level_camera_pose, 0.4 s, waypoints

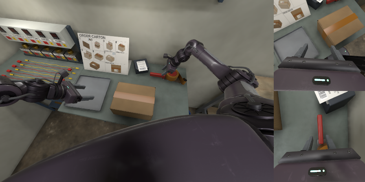R 215 621 537, -36 92 16, 17 -10 98, 44. L -270 466 257, 42 81 41, 70 0 -72, 80. Base. Head -17 60. Camera 715, 0 87 50, 100 0 0
R554655384464592516517490598044 L433617314542581541570500428080 B500500500 E500500

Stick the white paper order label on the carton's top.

R533644380478586545503454589044 L432617314542580542570500429080 B500499500 E497498
